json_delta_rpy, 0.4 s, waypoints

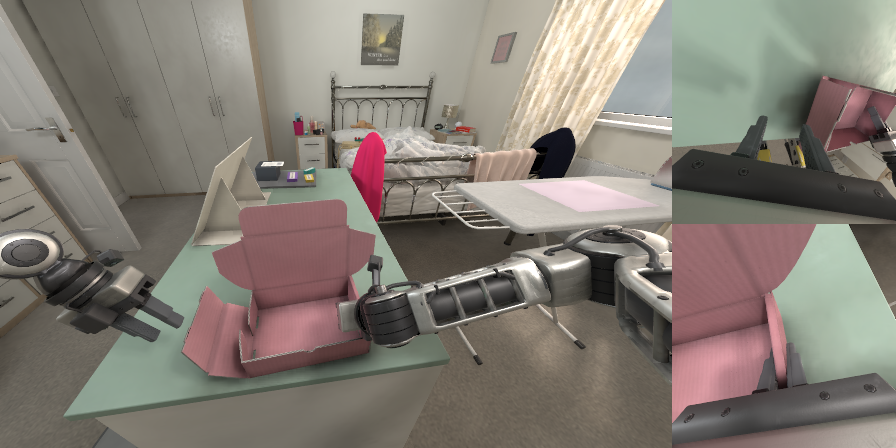R 443 -104 31, 65 4 -76, 5 -100 0, 9. L 414 264 86, 2 -47 -88, 5 -88 47, 46. Base. Head -8 32. Camera 127 -12 459, 84 -12 -53, -14 -99 0

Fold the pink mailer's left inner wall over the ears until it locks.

{"right": {"position": {"x": 1.9, "y": -0.9, "z": -6.2}, "rotation": {"roll": -0.2, "pitch": -1.0, "yaw": -0.4}, "grip": 0.00}, "left": {"position": {"x": 4.3, "y": -62.6, "z": -3.3}, "rotation": {"roll": -3.7, "pitch": -0.2, "yaw": 0.2}}}
